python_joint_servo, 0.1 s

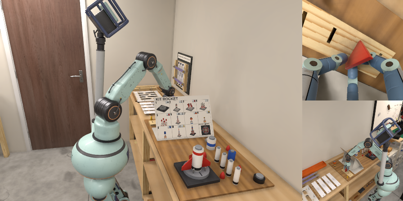R joints -32 38 98 4 36 29, 437 308 914, 0 11 -99, 100 -2 0, 16, tips 0 -18 146, 15 9 146, -10 6 147. Torso joints 310. Base. Camera -28 -1072 1595, 23 91 -34, 97 -23 2
arm.servo_j([-0.561, 0.670, 1.710, 0.075, 0.629, 0.514])
arm.gripper.move(0.016)
arm.move_thumb(0.000, -0.018, 0.146)
arm.move_index(0.015, 0.009, 0.146)
arm.move_middle(-0.010, 0.006, 0.147)
torso.move(0.310)
base.move(0.000, 0.000, 0.000)

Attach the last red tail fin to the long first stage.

arm.gripper.move(0.012)
arm.move_thumb(0.000, -0.019, 0.146)
arm.move_index(0.015, 0.008, 0.147)
arm.move_middle(-0.005, 0.003, 0.146)
